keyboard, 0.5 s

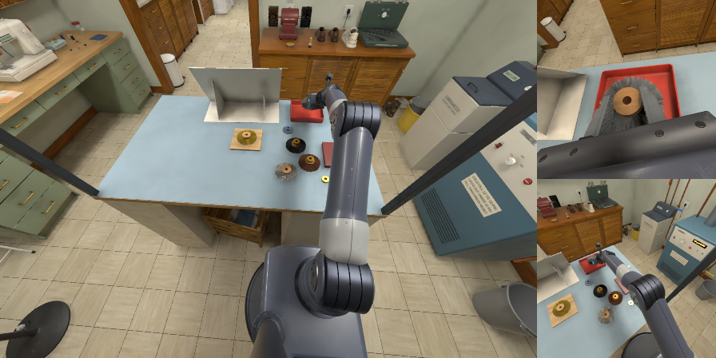R 223 535 847, -15 58 80, 98 2 18, 40. Base. Head 4 56. Camera 1492, 0 83 56, 100 0 0

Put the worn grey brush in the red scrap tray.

> a10 f29 w24 q1 x10
